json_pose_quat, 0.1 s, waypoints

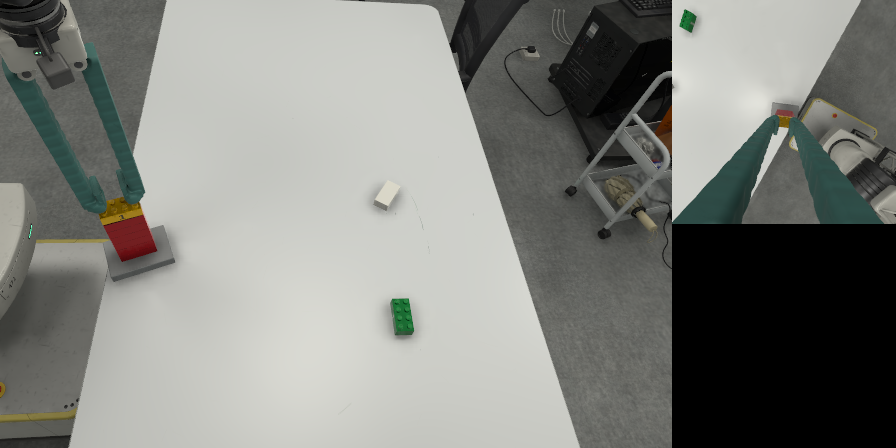R 531 -90 199, -2 6 -100, -93 -35 0, 26. Camera 786 -589 825, 12 56 -82, 99 -7 10
{"arm": {"position": [0.531, -0.090, 0.199], "rotation": [0.019, -0.823, 0.568, 0.025], "gripper": 0.026}}

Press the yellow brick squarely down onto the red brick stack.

{"arm": {"position": [0.530, -0.090, 0.192], "rotation": [0.019, -0.823, 0.568, 0.026]}}
